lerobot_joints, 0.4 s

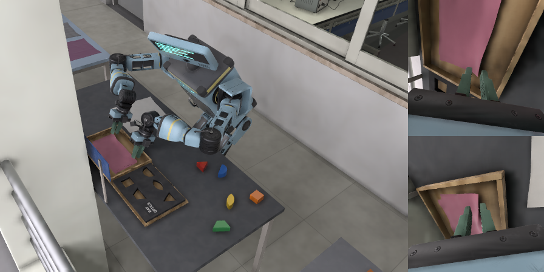R joints 128 24 -94 99 -112 80 -12, 598 -70 846, 43 1 -90, -90 0 -43, 18. L joints 123 36 -86 104 64 -84 -21, 603 152 847, 44 1 -90, -90 0 -44, 18. Torso joints 291. Base. Camera 1268 1388 2153, -51 -57 -64, -78 62 6
{"right_j1.pos": 128.5, "right_j2.pos": 24.1, "right_j3.pos": -93.8, "right_j4.pos": 99.1, "right_j5.pos": -111.5, "right_j6.pos": 80.5, "right_j7.pos": -12.3, "right_grip.pos": 16, "left_j1.pos": 122.7, "left_j2.pos": 35.9, "left_j3.pos": -86.5, "left_j4.pos": 104.4, "left_j5.pos": 64.4, "left_j6.pos": -83.9, "left_j7.pos": -20.9, "left_grip.pos": 17, "t1.pos": 290.5, "forward.pos": 0.0, "left.pos": 0.0, "turn_left.pos": 0.0}

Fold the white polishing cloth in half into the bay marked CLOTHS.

{"right_j1.pos": 133.2, "right_j2.pos": 29.6, "right_j3.pos": -90.0, "right_j4.pos": 112.0, "right_j5.pos": -104.6, "right_j6.pos": 87.6, "right_j7.pos": -6.9, "right_grip.pos": 20, "left_j1.pos": 128.1, "left_j2.pos": 36.5, "left_j3.pos": -84.3, "left_j4.pos": 114.1, "left_j5.pos": 71.9, "left_j6.pos": -90.8, "left_j7.pos": -13.8, "left_grip.pos": 20, "t1.pos": 289.6, "forward.pos": -0.2, "left.pos": -0.2, "turn_left.pos": 0.0}
